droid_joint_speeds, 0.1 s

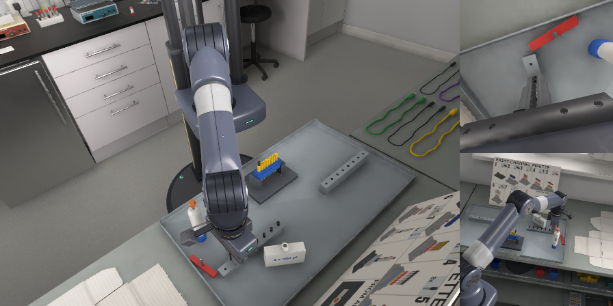R joints 18 64 43 0 73 -123, 659 -190 36, 0 0 -100, -97 -26 0, 6. Torso joints 429. Base. Camera 990 -292 669, -69 25 -68, 41 91 -8

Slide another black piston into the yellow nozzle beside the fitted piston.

[0.00, -0.03, -0.04, 0.00, 0.08, 0.00, 1.00, 0.001, 0.000, 0.000, 0.00]
